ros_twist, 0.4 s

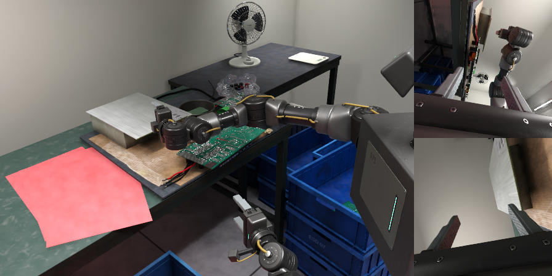R 735 -509 190, 42 -90 -9, -4 8 -100, 90. L 464 -122 66, 42 -91 1, 0 0 100, 70. Camera 497 721 772, 4 -87 -48, -100 -2 -6

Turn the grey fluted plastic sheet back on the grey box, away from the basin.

right_twist: {linear: {x: 0.000, y: 0.000, z: 0.000}, angular: {x: 0.00, y: 0.00, z: 0.00}}
right_gripper: {position: 0.090}
left_twist: {linear: {x: 0.000, y: 0.000, z: 0.000}, angular: {x: 0.00, y: 0.00, z: 0.00}}
left_gripper: {position: 0.070}
